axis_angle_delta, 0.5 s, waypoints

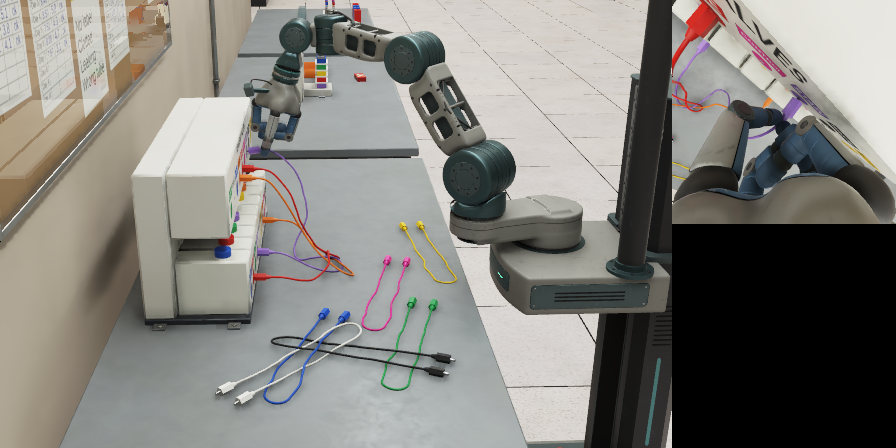R 652 -210 220, 29 -1 -96, -3 -100 0, 0, tips 0 -16 155, -23 0 94, 0 -2 147, 15 0 122. Base. Camera 562 1699 789, -3 -93 -37, -100 4 -1

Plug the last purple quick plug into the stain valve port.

position: 0.1 0.2 -0.2; rotation: -0.38 -0.68 0.63 0.3; thumb: 0.0 0.9 -0.5; index: -0.1 0.0 0.4; middle: 0.0 -0.8 -0.3; ring: 0.6 0.0 -1.1
base: 0.0 0.0 0.0
